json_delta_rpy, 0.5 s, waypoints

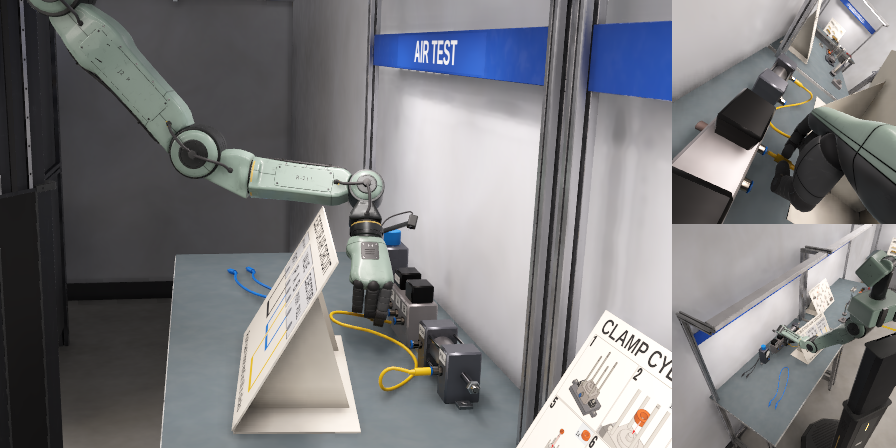R 706 111 47, -6 7 -100, 44 -89 -9, 0, tips 24 42 129, 25 67 130, 8 54 76, -14 52 67. Base. Camera 1204 -1321 565, -37 91 -21, 92 38 3

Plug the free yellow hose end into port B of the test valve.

{"arm": {"position": {"x": 7.4, "y": 4.6, "z": 0.0}, "rotation": {"roll": 0.0, "pitch": 0.0, "yaw": 0.4}, "thumb": {"thumb_x": 0.9, "thumb_y": 10.0, "thumb_z": -4.5}, "index": {"index_x": 1.9, "index_y": -10.5, "index_z": -7.0}, "middle": {"middle_x": 0.0, "middle_y": 0.5, "middle_z": -0.4}, "ring": {"ring_x": 0.0, "ring_y": 0.0, "ring_z": 0.1}}, "base": {"forward": -0.1, "left": 0.0, "turn_left": 0.0}}
